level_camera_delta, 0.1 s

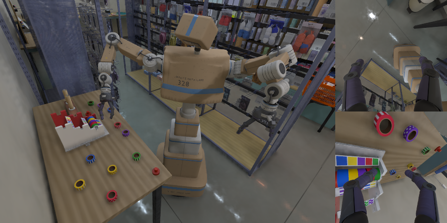R -341 661 800, 9 75 -66, 82 -43 -37, 65, tips 0 -41 147, 0 41 147. L 437 537 573, 0 100 0, -100 0 8, 126, tips 0 75 146, 0 -74 147. Base. Camera 772, 3 60 80, 100 -5 0

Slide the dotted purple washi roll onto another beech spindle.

R504500499500485513501t500500500i500501500 L500500500 B500500500
